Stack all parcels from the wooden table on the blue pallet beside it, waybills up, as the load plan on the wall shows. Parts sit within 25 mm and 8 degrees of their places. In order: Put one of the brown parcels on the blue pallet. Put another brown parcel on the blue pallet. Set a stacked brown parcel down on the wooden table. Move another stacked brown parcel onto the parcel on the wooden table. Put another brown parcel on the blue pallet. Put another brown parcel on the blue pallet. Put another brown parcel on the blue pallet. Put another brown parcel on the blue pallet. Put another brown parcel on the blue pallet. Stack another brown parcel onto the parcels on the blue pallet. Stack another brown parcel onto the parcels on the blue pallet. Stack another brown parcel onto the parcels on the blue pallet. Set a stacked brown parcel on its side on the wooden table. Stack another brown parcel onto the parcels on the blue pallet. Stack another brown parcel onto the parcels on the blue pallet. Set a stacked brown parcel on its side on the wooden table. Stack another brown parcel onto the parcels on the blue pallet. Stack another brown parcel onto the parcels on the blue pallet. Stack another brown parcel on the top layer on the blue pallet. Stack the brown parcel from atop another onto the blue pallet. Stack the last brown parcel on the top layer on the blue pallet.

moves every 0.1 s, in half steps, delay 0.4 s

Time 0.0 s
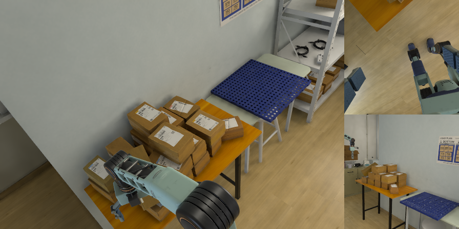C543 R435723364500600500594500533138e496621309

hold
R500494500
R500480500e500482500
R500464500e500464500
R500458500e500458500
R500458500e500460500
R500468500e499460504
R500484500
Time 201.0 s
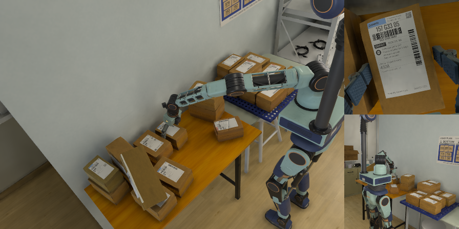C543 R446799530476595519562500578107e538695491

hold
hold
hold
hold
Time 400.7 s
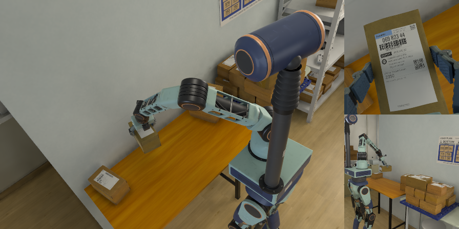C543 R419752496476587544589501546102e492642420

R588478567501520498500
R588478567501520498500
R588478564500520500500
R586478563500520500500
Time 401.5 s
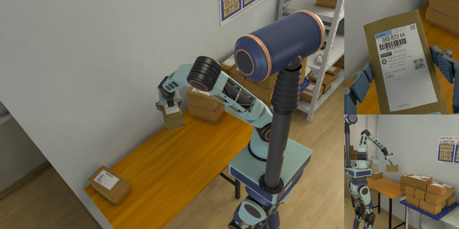C543 R460742526492587549599501516102e505629432

R588478564501520498500
R587478566501520498500
R588478567500520500500
R588476564502520501500
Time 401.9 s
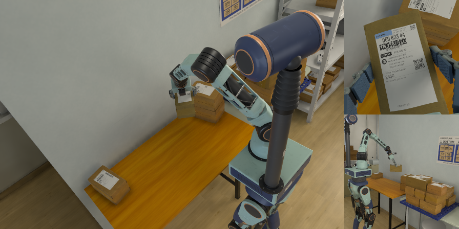C543 R477738538499587550600500502102e508627437

R586476563502520501500
R586478563501520498500
R586478563501520498500e504508541
R588478564501520498500e505510544
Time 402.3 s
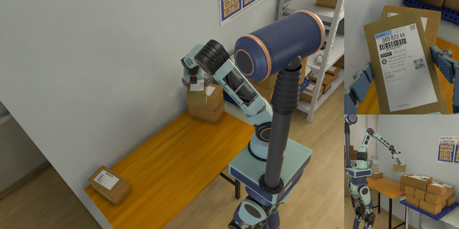C543 R497734553506587549599500487102e511626446

R584478562502518501500e510510547
R588476564502520501500
R589476565501520498500
R586478563501518498500
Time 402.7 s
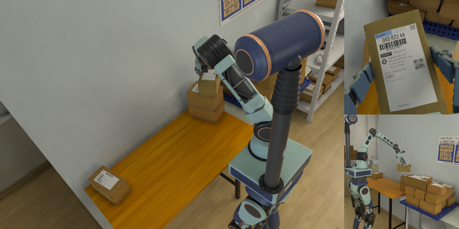C543 R516729567514587547596500472102e514627455

R588478564503518499500
R586476563502518501500
R586476563502518501500
R588476564503518499500
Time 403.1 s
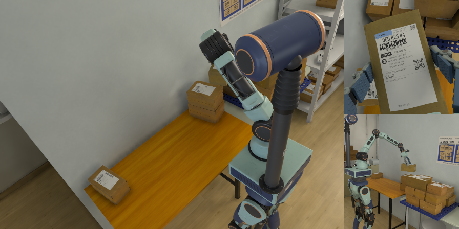C543 R535724581521587545591499458102e516630467

R588478564503518499500
R586478563501516498500
R588478564501516498500
R587482566503518499500
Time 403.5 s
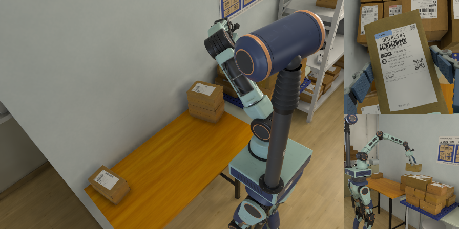C543 R557719597528587541583500444102e523637484

R588488564503516499500
R579496559503514499500
R556508544504510500500
R529516526503504499500
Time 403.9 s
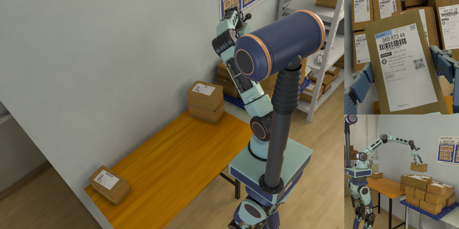C543 R573715609533587537576499435102e530644496

R510510510503502499500
R501502503
hold
hold
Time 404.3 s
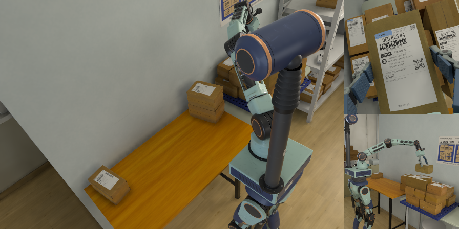C543 R588717620536587534569500428102e544657510

R500498500
hold
B500498500
B500495500
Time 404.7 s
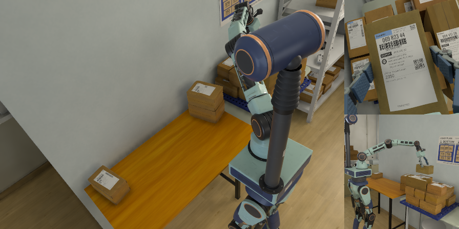C543 R589717621536586535569500427102e545659511

B500490500
B500484500
B500478500
B500474500
B500471500
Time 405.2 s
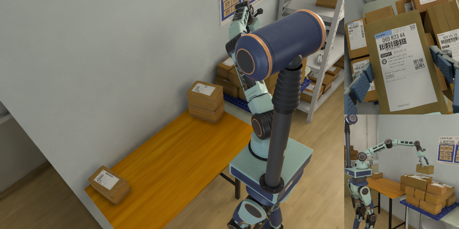C543 R590717622537586535569500427102e546659512

B500468500
B500466500
B500465501
B500464501
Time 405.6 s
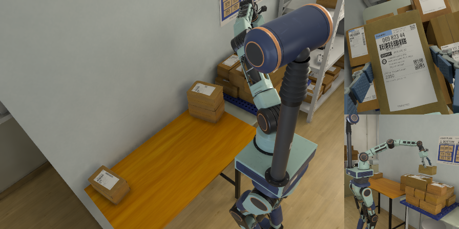C543 R599717630537586535569500427102e555659520

B500465500
B500468500
B500470500
B500473500
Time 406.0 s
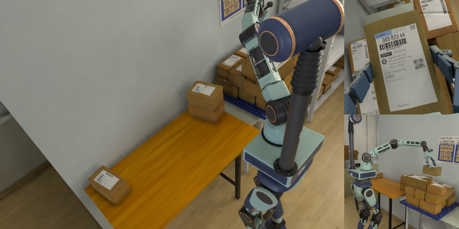C543 R608717639536586535569500427102e563659528

B500477500
B500481500
B500486500
B500492500
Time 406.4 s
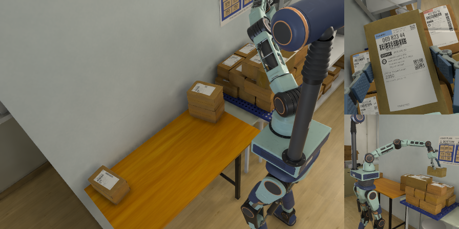C543 R619718649536587535569500427102e573659538

hold
hold
hold
hold
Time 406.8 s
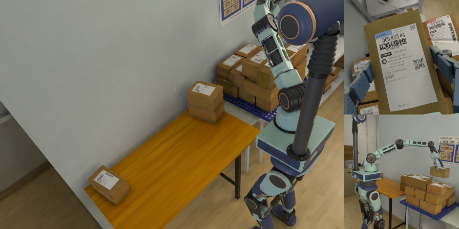C543 R625718655536587534569500427102e580659545

R500502500
R499516497
R499536497
R498554499
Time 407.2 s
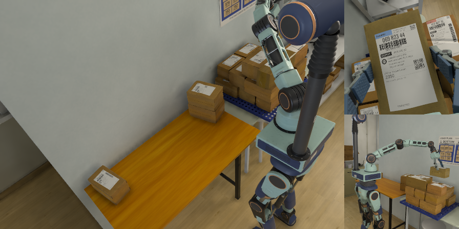C543 R624717655536586535569500427102e580659544

R498566496
R498570496
R498572496
R498572496
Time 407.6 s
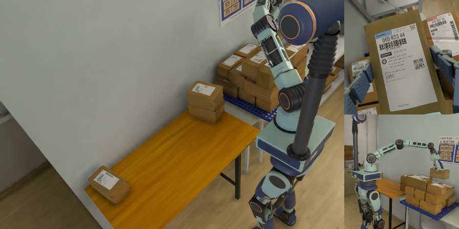C543 R624723654536586535569500427102e579659544

R498572496
R498558499
R498540499
R499528497
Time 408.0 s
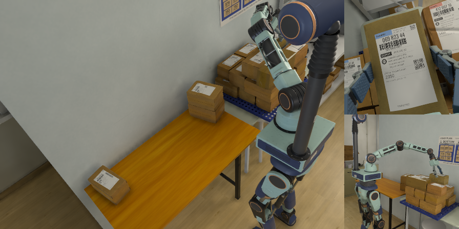C543 R624739654536586535569500427102e576663546

R501520498
R500512500
hold
hold
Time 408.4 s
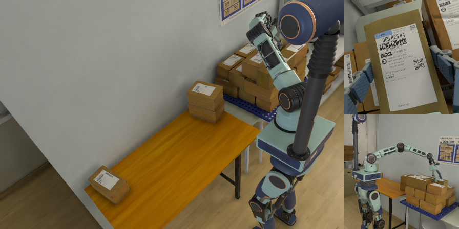C543 R623751654537586535569500427102e575668547

R500500500499500502510
R500500500500500500507
R500500500500500500500
hold
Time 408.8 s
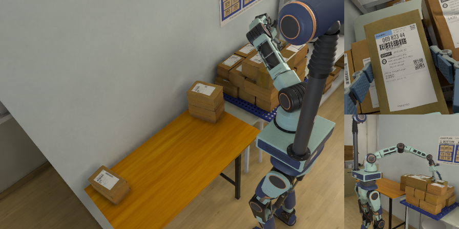C543 R623753654537586535569500427102e575670548

hold
R500496500497500498500
R498490499494500494500
R500488500494500494500
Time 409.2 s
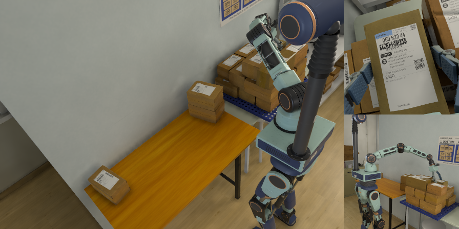C543 R623753654536587534569500427109e575670548

R499488502494500494500
R500490500492500493500
R498490499492500493500
R500488500494500494500
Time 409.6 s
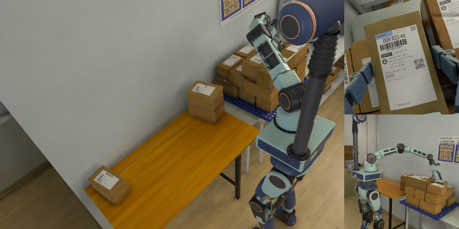C543 R623752654539587532569496427109e575671548

R504488498494500494500
R509494492
R511498488
R509500489
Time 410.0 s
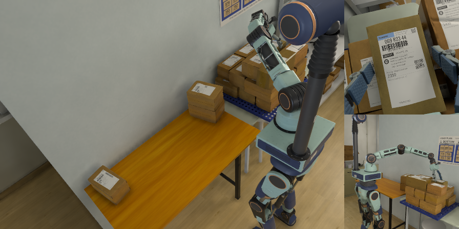C543 R623749654543586527568489428109e576674550

hold
R500500500
hold
R500498500
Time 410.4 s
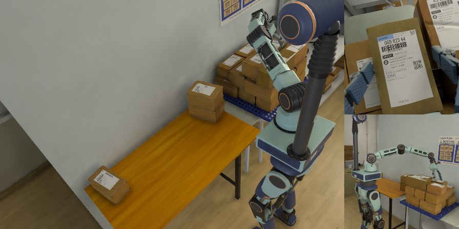C543 R625748652544586526568487428109e576673549

R499486502
R496468502
R494444499
R486432492500498500529
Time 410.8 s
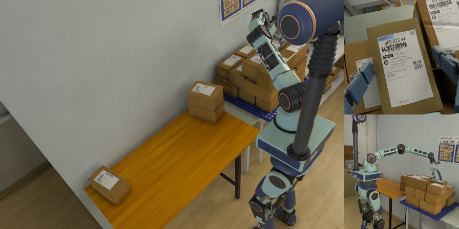C543 R625748652544586526568487428109e575673549

R459454467497490501500
R432486442496484500500e428434445
R417506431496482500500e423438437
R418510430495482501500e436444438
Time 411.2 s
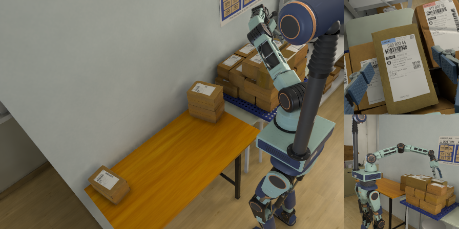C543 R624739652544586526568487428109e576670548

R420514431495482501500
R420516431495480501500
R417518431493480500500
R421516433492482502500
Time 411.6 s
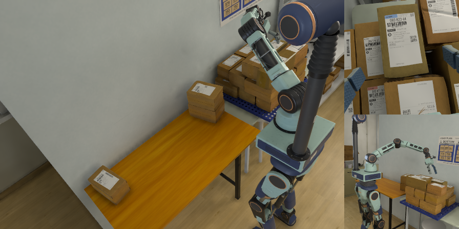C543 R607737638540587529578485439138e560654534

R419516432492480502500
R420516431495480501500
R417516431495480501500
R417516431492480502500
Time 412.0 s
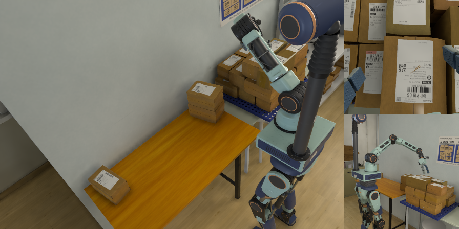C543 R592740624535588532585484451138e553646524

R419516432492480502500
R421516433495480501500
R421516433495480501500
R418516430494478503500
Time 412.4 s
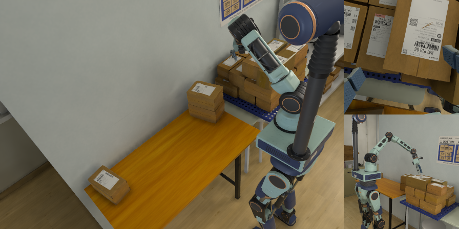C543 R574743609529590533592483465138e548638511

R420516431494478503500
R417516431494478503500
R419518432493478500500
R419516432493478500500
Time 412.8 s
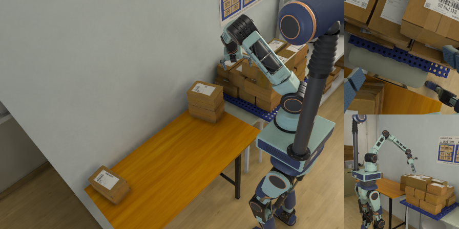C543 R556747594522591534597483481138e545634500

R420516431495478501500
R419516432494478503500e490498464
R421516433494478503500
R418516430494478503500
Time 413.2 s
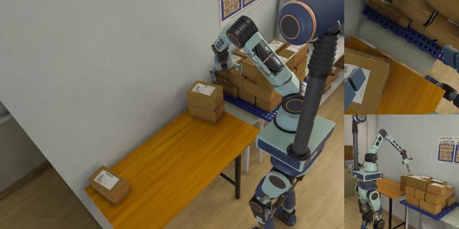C543 R538750579515593533599484499138e544631490

R420516431495478501500
R421516433495478501500
R417516431494478503500
R421516433494478503500
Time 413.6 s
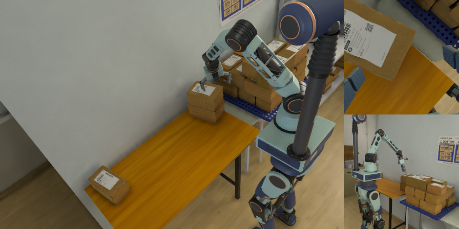C543 R520754564508595531598486516138e542630482

R420516431494478503500
R418516430495478501500
R417514431495478501500
R420516431494480503500
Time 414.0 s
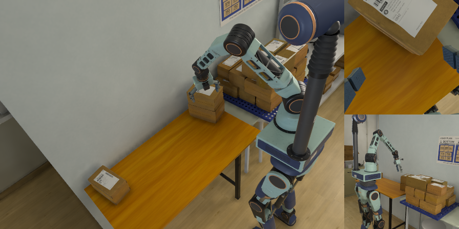C543 R502757549502596528594488533138e539631477

R420516431494480503500
R420516431495478501500
R417516431495478501500
R421516433494480503500
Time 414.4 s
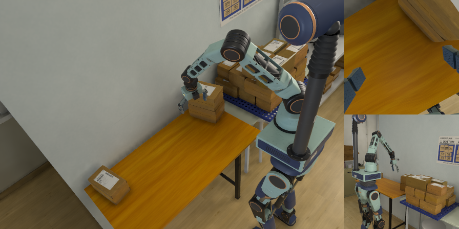C543 R484761534497597524587490548138e535634472

R420516431494480503500
R422514432495480504500
R422518432495480504500
R419522432495480504500e468544484
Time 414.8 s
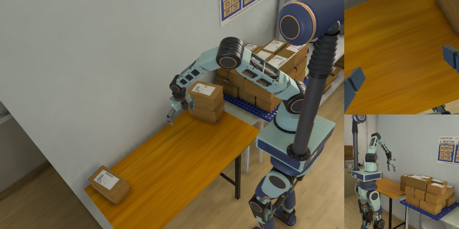C543 R466764519493598520578493562138e530639469

R427526439496482502500
R433530443496484502500
R455532462496490502500
R474532481
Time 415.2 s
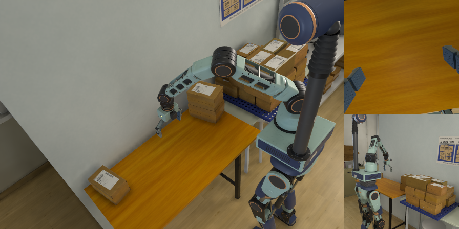C543 R448768503489598514568497573138e524646467

R491518492499498502500
R498506496
hold
hold
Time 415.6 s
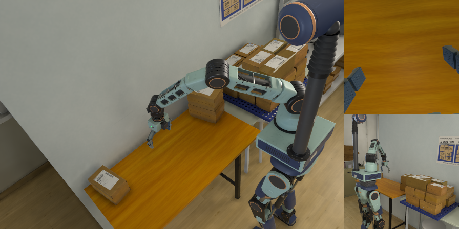C543 R436775493487599511561499579138e517657464

hold
B500502500
B500506500
B500510500
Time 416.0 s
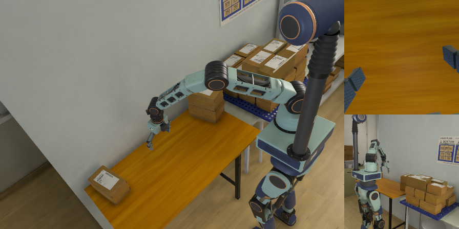C543 R435777492486598511560500580138e516659464

B500514500
B500517500
B500520500
B500524500
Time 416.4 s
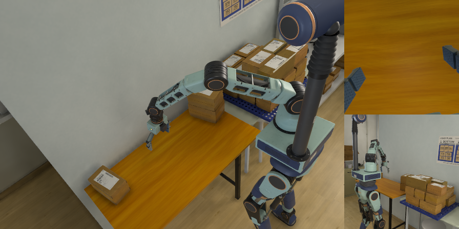C543 R434776491486598511560500580138e515659464

B500527500
B500529500
B500531499
B500534499
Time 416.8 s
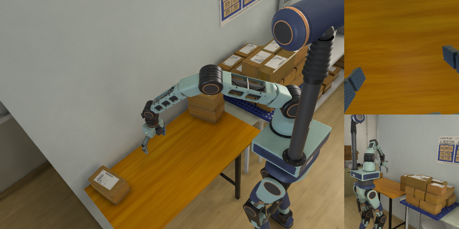C543 R428776486486598511560500580138e510659459

B500536500
B500537500
B500537500
B500538500
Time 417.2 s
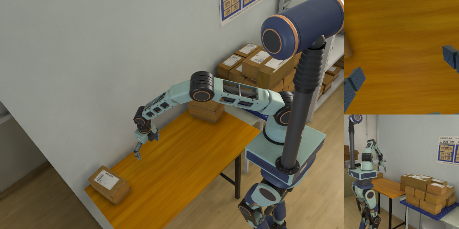C543 R419776477486598511560500580138e500659450

B500537500
B500538500
B500536500
B500535499
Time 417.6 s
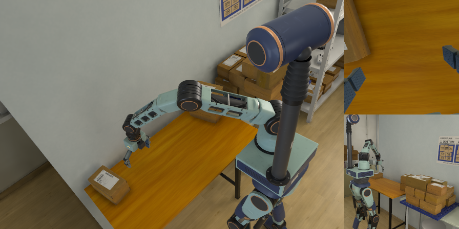C543 R407776465486598511560500580138e489659439

B500534499
B500532500
B500529500
B500527500
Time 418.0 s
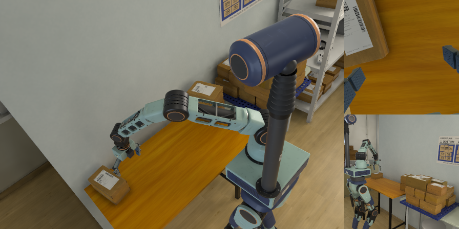C543 R395776454486598511560500580138e477659428

B500524500
B500521500
B500517500
B500513500
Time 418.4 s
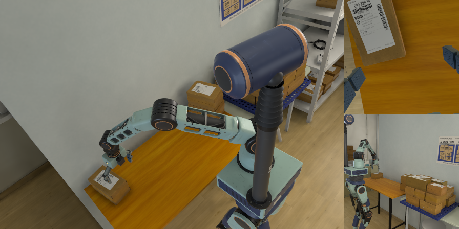C543 R385776445486598511560500580138e466659418

B500510500
B500506500
hold
hold
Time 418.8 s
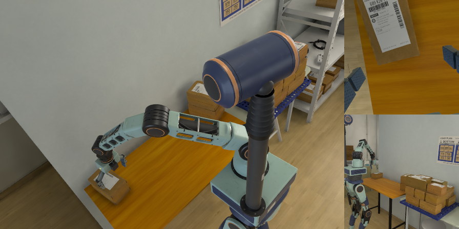C543 R379776439486598511560500580138e459659412

R499502502500500500494
R485510510
R469522522
R451538534
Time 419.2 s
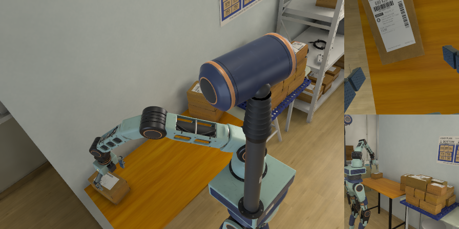C543 R377776437486598511560500580138e457659410

R436548544
R439552541
R452552535
R469554522
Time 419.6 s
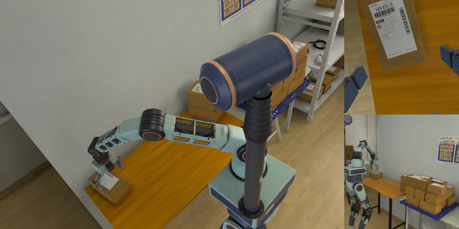C543 R372780441487599511560500580132e455663411

R486556508
R497546501
R500536500
R498518499
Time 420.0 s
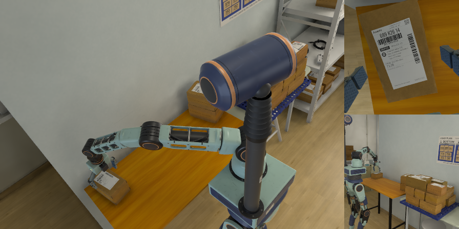C543 R361791449487599511560499580132e449687420

hold
hold
R500500500499500502476
hold
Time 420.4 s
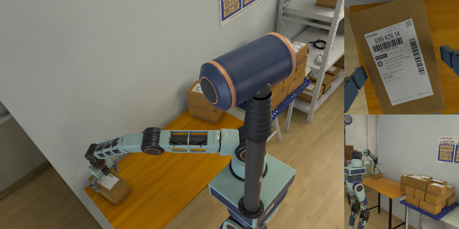C543 R360800450487599511561500580132e448697422

R500500500500500500500
R500500500
hold
hold
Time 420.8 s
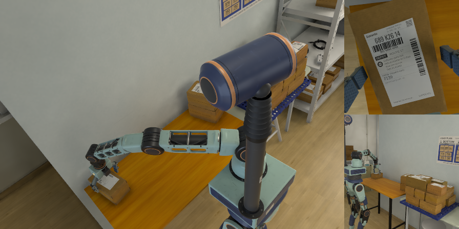C543 R360801449486598510561500580129e448697422

hold
R500502500500500500494
hold
hold
hold
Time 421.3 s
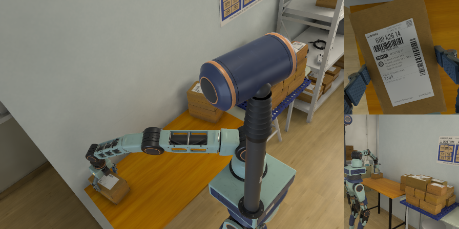C543 R360800449486598510560500580113e448697422

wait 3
R500504500
hold
hold
R505490503
R513476510
R532462525
R554456542500502500500
R570454554
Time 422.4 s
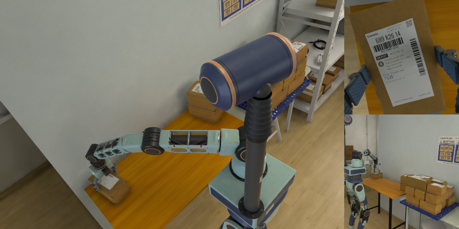C543 R360800449486598510560500580112e448697422

R575454559499504497500
R577456558
R578456561501504498500
R576456560
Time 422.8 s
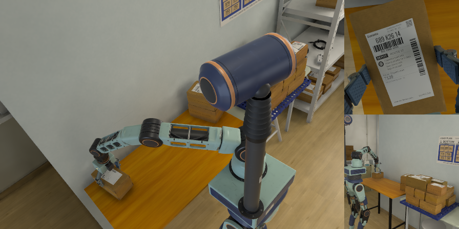C543 R367794455485598511561501579112e450682423

R576454560
R574456561499502497500
R574456563499504497500
R575456566e541454526
